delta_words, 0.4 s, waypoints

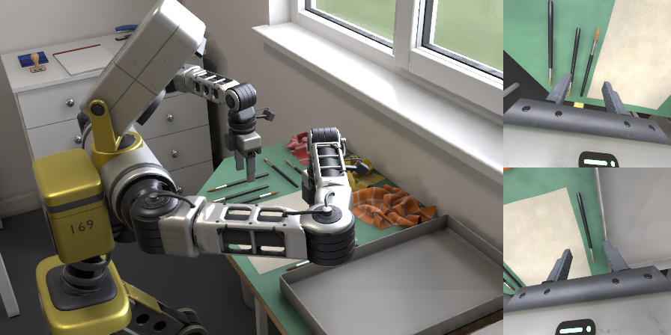R 119 781 1071, 0 100 0, 42 0 -91, 59. L -55 781 1320, 0 100 0, 42 0 -91, 59. Base. Camera 875, -3 50 86, 100 5 0

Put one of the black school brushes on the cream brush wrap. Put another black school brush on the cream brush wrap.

R down 58 near 3 tipaway 0 close 35 L left 1 down 59 near 3 close 35
